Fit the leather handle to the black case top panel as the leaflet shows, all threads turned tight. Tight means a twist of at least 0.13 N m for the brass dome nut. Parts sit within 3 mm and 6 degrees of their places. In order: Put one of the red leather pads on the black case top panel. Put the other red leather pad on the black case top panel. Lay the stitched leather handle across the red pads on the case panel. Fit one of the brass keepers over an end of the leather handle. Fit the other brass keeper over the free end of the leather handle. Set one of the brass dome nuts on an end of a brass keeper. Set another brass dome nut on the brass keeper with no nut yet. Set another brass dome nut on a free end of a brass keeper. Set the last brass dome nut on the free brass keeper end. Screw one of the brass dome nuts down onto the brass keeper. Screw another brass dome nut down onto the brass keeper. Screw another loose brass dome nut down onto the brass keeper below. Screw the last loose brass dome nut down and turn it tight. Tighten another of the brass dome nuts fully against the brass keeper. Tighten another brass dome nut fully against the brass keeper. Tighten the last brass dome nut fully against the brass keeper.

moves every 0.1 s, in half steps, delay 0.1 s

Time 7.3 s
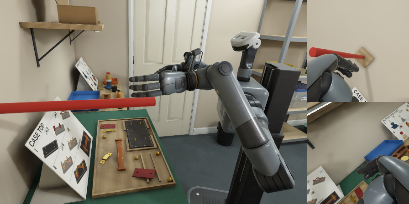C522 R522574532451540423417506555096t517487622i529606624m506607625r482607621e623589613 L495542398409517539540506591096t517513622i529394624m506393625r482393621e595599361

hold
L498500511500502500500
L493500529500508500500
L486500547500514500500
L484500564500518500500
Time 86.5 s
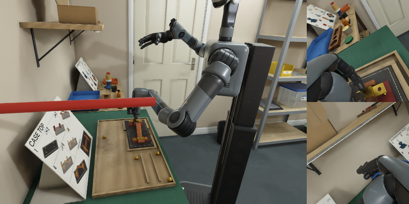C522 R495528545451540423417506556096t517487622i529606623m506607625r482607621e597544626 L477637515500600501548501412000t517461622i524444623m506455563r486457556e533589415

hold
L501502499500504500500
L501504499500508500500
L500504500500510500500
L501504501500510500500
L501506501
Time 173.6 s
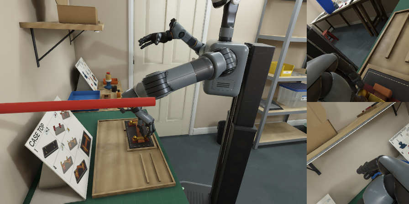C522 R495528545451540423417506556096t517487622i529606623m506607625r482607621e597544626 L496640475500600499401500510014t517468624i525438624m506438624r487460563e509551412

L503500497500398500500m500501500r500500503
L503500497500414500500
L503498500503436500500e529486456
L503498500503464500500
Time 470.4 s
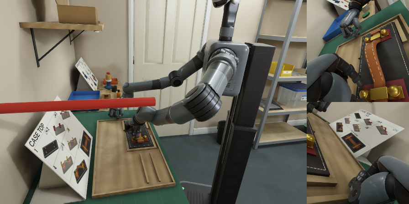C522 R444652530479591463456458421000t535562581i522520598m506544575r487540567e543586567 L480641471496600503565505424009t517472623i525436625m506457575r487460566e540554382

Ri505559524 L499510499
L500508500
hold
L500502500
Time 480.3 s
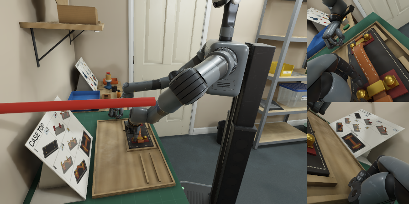C522 R444652530480591463456458421000t535562581i522521599m506544575r487540567e543586567 L481643471498600504544504410010t517472623i525435625m506456575r487460566e532545385

Ri505559523 L500500500501468501500
Ri505560523 L500504500500468500500
L500504500500472500500
Ri505559523
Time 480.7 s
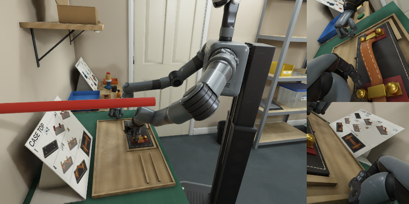C522 R444652530480591463456458421000t535562581i522520599m506544575r487540567e543586567 L480643470497600503564504423010t516472623i525435625m506456575r487460566e540555383

Ri505561523 L500502500501496501500
hold
Ri505559524 L500500500
Lt502500501
Ri505561524
L501500501
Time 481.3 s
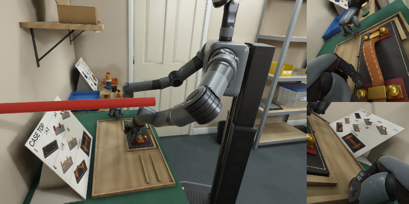C522 R444652529479591463456458421000t535562581i522520599m506544575r487540567e543586567 L480643470496600504565505424009t516471624i525435625m506456575r487460566e541556383

Ri505559524 Lt502501500
L500502503
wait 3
L501500499
L500500497
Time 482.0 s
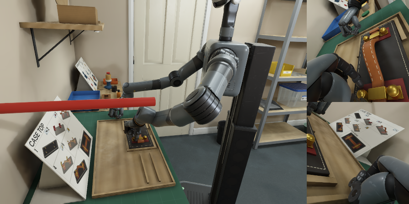C522 R444652530479591463456458421000t535562581i522520599m506544575r487540567e543586567 L480643471496600504565505424010t516472624i525435625m506456575r487460566e541556383

hold
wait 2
Lt500501500i499505500
L500500497t499500500
Li500505500
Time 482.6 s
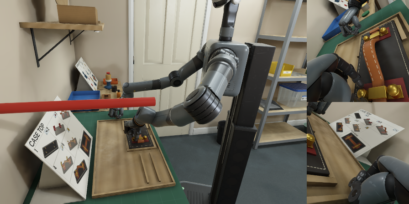C522 R444652530480591463456458421000t535562581i522521599m506544575r487540567e543586567 L480643470496600504565505424008t517471624i525438625m506456575r487460566e541556382

Li500503500
Ri505560523 Lt501489497i499511496m500500499r500500499
Ri505559523 Lt503478492i498521490m500500497r500500497
Lt504470488i498529484
Ri505560524 Lt504475490i498525487m500500497r500500497
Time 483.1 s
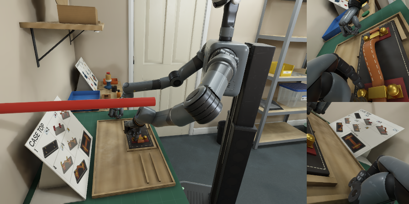C522 R444652529480591463456458421000t535562581i522520599m506544575r487540567e543586567 L480643470496600504565505424003t516468623i525441624m506456573r487460564e541556382

Ri505559524 L499500499t505474490i498527487m500500497r500500497
Lt506473489i498528486m500500497r500500497
Lm500500497r500500497
Ri505560523 Lm500500497r500500497
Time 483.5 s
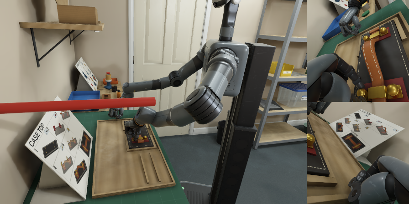C522 R444652530479591463456458421000t535562581i522521599m506544575r487540567e543586567 L480643470496600504565505425003t515468623i525441624m506456569r487460561e541556382

Ri505559523
Li498528485m500500497r500499498
hold
Ri505560524
Ri505559524 Lm500499498r500499499
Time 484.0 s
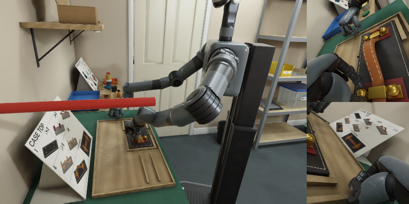C522 R444652530479591463456458421000t535562581i522521599m506544575r487540567e543586567 L480643470496600504565505425003t515468623i525441624m506456564r487458557e541556382

hold
Ri505560523
Ri505559523 L499500499500506500500
L497500497500514500500
Ri505560524 L497500497499516499500
Ri505559524
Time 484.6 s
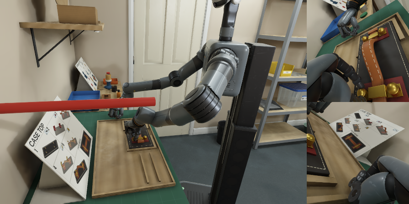C522 R444652529479591463456458421000t535562581i522520598m506544575r487540567e543586567 L480643470497600504561505421004t516468623i525441624m506455564r487458557e539553383

hold
Ri505560523
Ri505559523
L497500497500506500500
Ri505560524 L497500497500516500500
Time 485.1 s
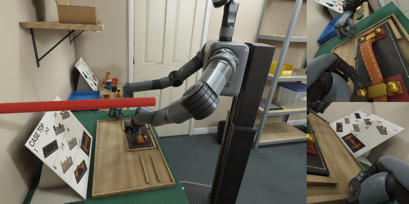C522 R444652529479591463456458421000t535562581i522520598m506544575r487540567e543586567 L480643470497600504558505419004t516468623i525441624m506455564r487458557e538552383

Ri505559524 L497500497500516500500
L497500497500508500500
Ri505560523
Ri505559523
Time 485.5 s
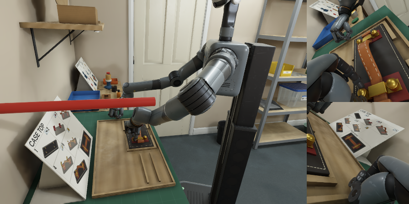C522 R444652530479591463456458421000t535562581i522521599m506544575r487540567e543586567 L480643470497600504552505415004t517468623i525441625m506455564r487458557e535549384

hold
Ri505560524 L497500497500506500500
Ri505559524 L497500497500516500500
L497500497500516500500
Ri505560523 L497500497500510500500
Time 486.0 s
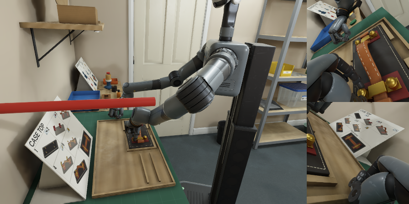C522 R444652530479591463456458421000t535562581i522521599m506544575r487540567e543586567 L480643470497600504546505411004t517468623i525441624m506455564r487458557e532546385

Ri505559523
hold
hold
Ri505560523 L498500496500488500500
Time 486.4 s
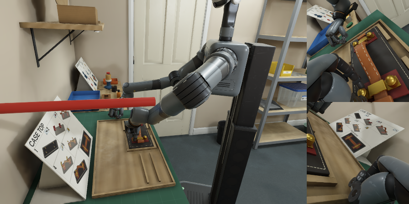C522 R444652530479591463456458421000t535562581i522521599m506544575r487540567e543586567 L480643470497600504543505410004t517468623i525441625m506455564r487458557e532545385

Ri505559523 L500500497500476500500
Ri505559524 L500500497500472500500
Ri505561524 L498500496500472500500
Ri505559524 L497500497500482500500
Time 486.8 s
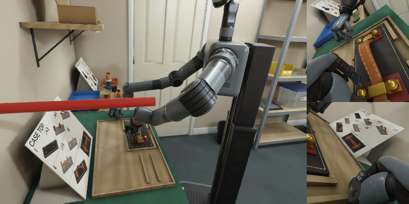C522 R444652529479591463456458421000t535562581i522520599m506544575r487540567e543586567 L480643470497600504558505419003t515468623i525441624m506455564r487458557e539553383

hold
Ri505560523
Ri505559523
L499500499
Ri505560523
Ri505559523
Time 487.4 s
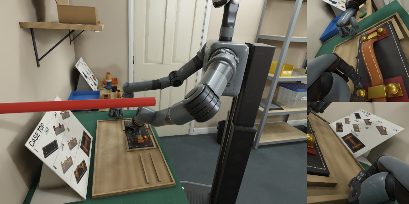C522 R444652529479591463456458421000t535562581i522520599m506544575r487540567e543586567 L480643470497600504562505422003t514468622i525441624m506455564r486457557e540554383

hold
Ri505560524 Lt506477491i498524488r500499500
Ri505559524 Lt502490497i499510496
Lt500501500i500499500r500501500
Ri505560523 Lt500501500r500501500
Ri505559523 Lt500502500i500499500
Lt500502500i500499500
Ri505560524 Li500499500
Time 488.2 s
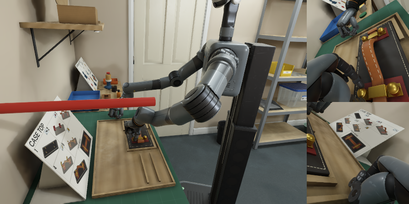C522 R444652529479591463456458421000t535562581i522520599m506544575r487540567e543586567 L480643470497600504562505422008t514471623i525438625m506455564r487458557e540554383

Ri505559524
hold
Ri505560523
Ri505559523 L499500499
hold
Ri505560524 L499500499
Ri505559524
hold
Ri505560523
Ri505559523 L500500500500504500500
L501502501500506500500
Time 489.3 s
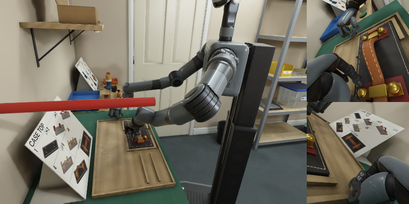C522 R444652529479591463456458421000t535562581i522520598m506544575r487540567e543586567 L480642470497600504561505421009t514471623i525437625m506455564r487458557e539554383

Ri505561524 L501502501500504500500
Ri505559524 Lt501501501i500499500m500501505r500501504
Lt502501501m500502507r500502506
Ri505560524 Li500498500m500501507r500502506
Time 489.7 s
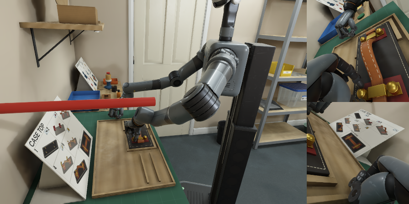C522 R444652529479591463456458421000t535562581i522520599m506544575r487540567e543586567 L480643470497600504560505420009t515472623i525437625m506457568r487459560e539553383

Ri505559524 Lt502498500i500502500m500500507r500500507
Lt501495500i499505500
Ri505560523 Lt501495500
Ri505559523 Lt501500500
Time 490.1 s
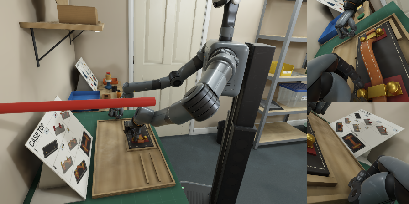C522 R444652530479591463456458421000t535562581i522521599m506544575r487540567e543586567 L480643470497600504560505420006t516470624i525439625m506457575r487459567e539553383

Lt501491497i499509496m500500499r500500499
Ri505560523 Lt502479493i498520491m500500497r500500497
Ri505559524 Lt504469487i498528485
Lm500500497r500500497
Ri505560524 Li498528486m500500497r500500497
Ri505559523 Lt506472488m500500497r500500497
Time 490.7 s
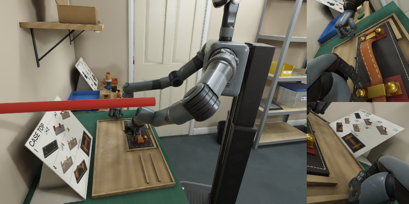C522 R444652530479591463456458421000t535562581i522521599m506544575r487540567e543586567 L481643470497600504560505420002t514467623i525441624m506456571r487459563e539554383

Lm500500497r500500497
Ri505560523
Ri505559524 Lm500500497r500500497
hold
Ri505560524 Lt507472488m500500497r500499498
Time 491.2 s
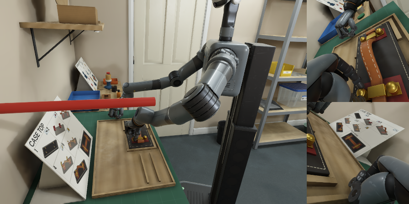C522 R444652529479591463456458421000t535562581i522521599m506544575r487540567e543586567 L481643470497600504560505420002t515467623i525441624m506456567r487459559e539554383

Ri505559523
hold
Ri505560523 L500500500500502500500m500499499r500499499
Ri505559523 L500500500500512500500
L497500500500526500500
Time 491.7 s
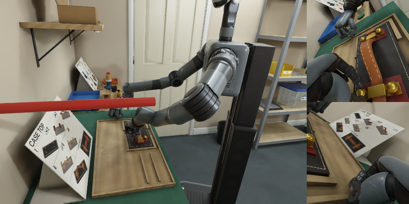C522 R444652529479591463456458421000t535562581i522520599m506544575r487540567e543586567 L481643470497600504559505419003t515467623i525441624m506456564r487458557e538552383

Ri505560524 L496500499500522500500
Ri505559524
hold
Ri505560523
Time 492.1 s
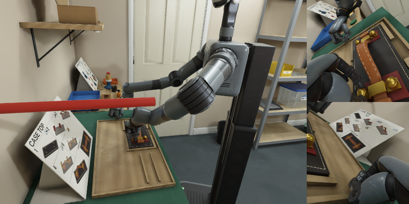C522 R444652530479591463456458421000t535562581i522521599m506544575r487540567e543586567 L480643470497600504549505413003t517468623i525441625m506455564r486458557e535549384

Ri505559523
L500500500500512500500
Ri505561524 L497500500500526500500
Ri505559524 L496500499500522500500
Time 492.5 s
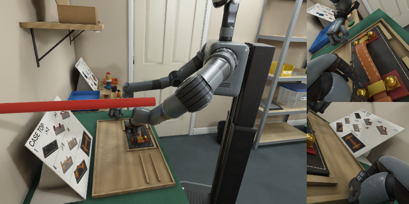C522 R444652529479591463456458421000t535562581i522520598m506544575r487540567e543586567 L480643470497600505541505409004t517468623i525441625m506455564r486458557e531545386

hold
Ri505560524
Ri505559523 L499500499
L499500499499502499500
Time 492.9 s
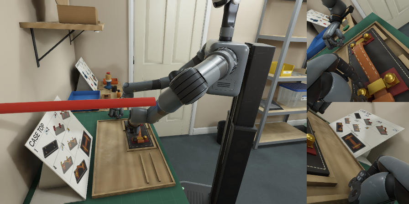C522 R444652530479591463456458421000t535562581i522521599m506544575r487540567e543586567 L480643470497600505537505407004t518468623i525440625m506455564r486458557e529542387

Ri505560523 L499500499500510497500t502471488
Ri505559523 L500500500501518499500
L499500499500514500500
Ri505560524
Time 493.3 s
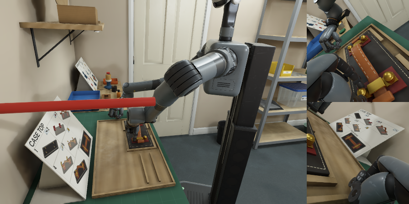C522 R444652529479591463456458421000t535562581i522520598m506544575r487540567e543586567 L480643471498600505529505405003t517468623i525440625m506455564r486458557e524536390

Ri505559524
hold
hold
Ri505560523 L499500499500508500500
Ri505559523 L494500497499514501500e477474522
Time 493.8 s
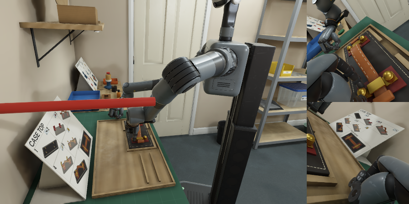C522 R444652530479591463456458421000t535562581i522521599m506544575r487540567e543586567 L480643471499600505528505404003t517467623i525440625m506455564r486458557e521533392

L497500500497514500500e493496507
Ri505560523 L506500500500510497500t505476489i497529484
Ri505559524 Lt505487494i498526486
Lt504491496i498524487
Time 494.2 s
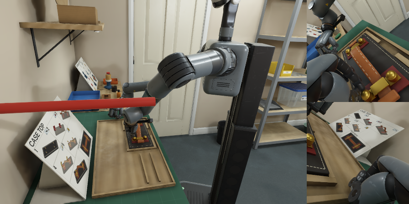C522 R444652530480590463456457421000t535562581i522521599m506544575r487540567e543587567 L479642472498600506520506402000t515449616i524447622m506455564r486458557e520533393

Lt504495499i498519491
L500502497500500500500t504496499i499518492 B500500500
Lt504500501i499514494m500500501r500500501
Ri505560522 L501502496t503503502i499509497m500500502r500501502
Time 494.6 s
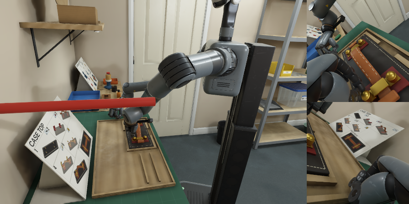C522 R444652530479591463456458421000t535562581i522521600m506544575r487540567e543586567 L479641472497600506520506402000t515451618i524448623m506455564r486458557e520533393

Ri505558522 Lt503502501m500500503r500501503
Ri505559523 L499502499500500500500t503501501i499510496m500500503
Lt503504502i500506498r500500502
Ri505560523 Lt503505503i500503499m500501503r500500502
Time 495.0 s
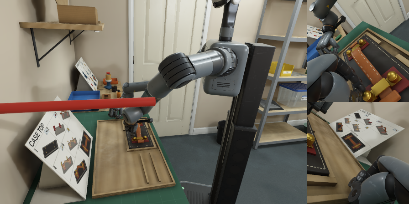C522 R444652530479591463456458421000t535562581i522521599m506544575r487540567e543586567 L478641472497600506520507402000t515454619i524448624m506456567r487458560e520533393

Ri505559523 Lt502505502r500501502
L499500499500500500500m500500502r500501502
Ri505560523 Lm500500502
Ri505559523
hold
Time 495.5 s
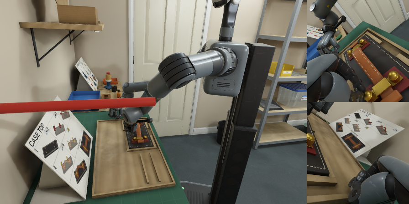C522 R444652530479591463456458421000t535562581i522521599m506544575r487540567e543586567 L478641472497600506520507402000t515457621i524448624m506456571r487459563e520533393

Ri505560523
Ri505559523 Lt501505501i500499500m500500501r500500501
Lt501510502i501493501m500500502r500500503
Ri505560523 Lt501515502i501488501m500500503r500500504
Ri505559523 Lt501513502i501489501m500500503
Lt502510502
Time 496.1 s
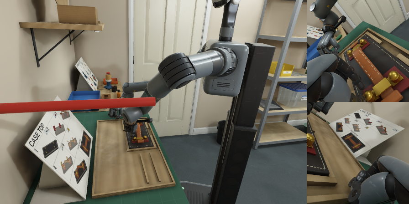C522 R444652530479591463456458421000t535562581i522521599m506544575r487540567e543586567 L478641472497600506520507402007t516470623i525437625m506456574r487460566e520533393

Ri505560523 Lt501506501
Ri505559523 Lt501502501
L500500500t500498500i500501500
Ri505560523 L504504496499500499500
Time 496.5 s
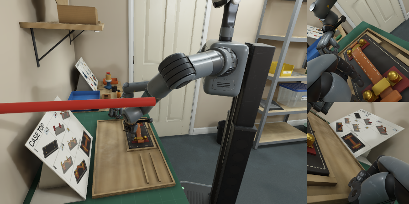C522 R444652530479591463456458421000t535562581i522521599m506544575r487540567e543586567 L478641472497600506520507402012t517474624i525435625m506456575r487459567e520533393

Ri505559523 L510510490497500497500
L508508491
Ri505560523 L503504497499500499500
Ri505559523
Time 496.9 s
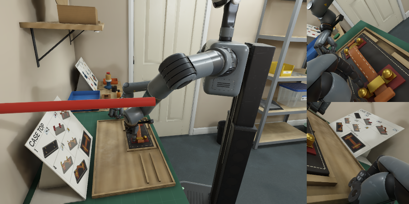C522 R444652530479591463456458421000t535562581i522521599m506544575r487540567e543586567 L480643471498600505520505402010t517472624i525436625m506456575r487459567e521533393

hold
Ri505560523
Ri505559523 L500494500
Ri505560523 L500488500
Ri505559523 L499486499
